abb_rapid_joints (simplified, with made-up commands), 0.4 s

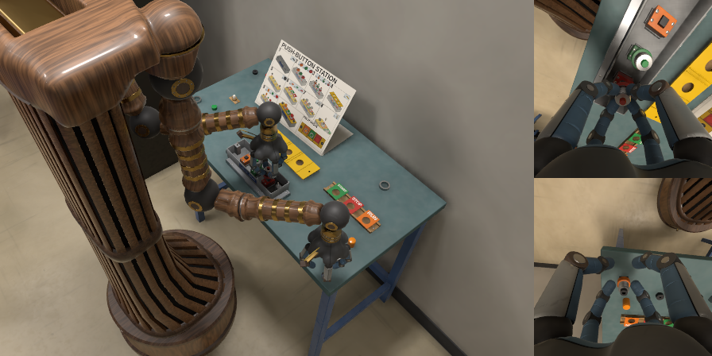R joints 20 -3 42 109 2 -108 -108, 272 -631 88, 0 1 -100, 70 72 0, 50, tips 0 -35 179, 35 0 179, 0 35 179, -35 0 179. L joints -88 19 44 89 -13 -103 -67, 409 -223 93, 0 0 -100, 34 94 0, 24, tips 0 21 179, 21 0 179, 0 -22 179, -22 0 178. Torso joints 639. Base. Camera -374 -1039 1458, 43 45 -78, 73 -68 1
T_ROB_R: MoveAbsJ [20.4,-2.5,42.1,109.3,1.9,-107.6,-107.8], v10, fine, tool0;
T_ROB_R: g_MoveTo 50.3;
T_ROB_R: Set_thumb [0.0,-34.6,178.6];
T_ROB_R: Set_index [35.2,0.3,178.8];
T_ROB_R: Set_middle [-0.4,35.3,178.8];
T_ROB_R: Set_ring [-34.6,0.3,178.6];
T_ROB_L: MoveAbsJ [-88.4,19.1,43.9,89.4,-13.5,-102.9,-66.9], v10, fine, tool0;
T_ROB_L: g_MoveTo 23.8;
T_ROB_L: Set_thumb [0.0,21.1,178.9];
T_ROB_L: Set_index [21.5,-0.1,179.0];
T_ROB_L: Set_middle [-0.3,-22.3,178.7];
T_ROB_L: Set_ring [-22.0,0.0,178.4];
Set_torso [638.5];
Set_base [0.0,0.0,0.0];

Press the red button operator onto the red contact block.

T_ROB_R: MoveAbsJ [18.3,1.9,39.6,104.5,-1.0,-105.8,-102.6], v200, fine, tool0;
T_ROB_R: g_MoveTo 50.4;
T_ROB_R: Set_thumb [0.0,-35.2,179.1];
T_ROB_R: Set_index [35.3,0.3,178.7];
T_ROB_R: Set_middle [-0.5,35.3,178.9];
T_ROB_R: Set_ring [-34.7,0.3,179.3];
T_ROB_L: MoveAbsJ [-88.2,18.5,43.7,87.2,-12.9,-100.4,-66.0], v60, fine, tool0;
T_ROB_L: g_MoveTo 8.3;
T_ROB_L: Set_thumb [0.0,10.1,172.9];
T_ROB_L: Set_index [4.5,-0.1,169.0];
T_ROB_L: Set_middle [0.7,-6.3,169.7];
T_ROB_L: Set_ring [-7.0,1.0,170.4];
